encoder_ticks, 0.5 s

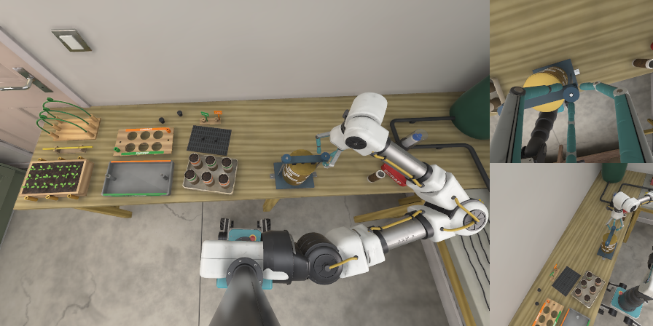R joints 112 75 -78 134 116 -108 -163, 388 -312 232, 0 0 -100, -68 -74 0, 42, tips 0 -28 199, 24 13 199, -24 14 199. Torso joints 336. Base. Camera 72 -9 962, 36 1 -93, 2 -100 -1
3327,2898,1165,3576,3372,814,195,42,0,-28,199,24,13,199,-24,14,199,336,0,0,2048

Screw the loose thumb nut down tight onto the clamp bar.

3338,2898,1151,3575,3373,818,156,32,0,-20,199,20,11,199,-20,12,199,337,0,0,2048
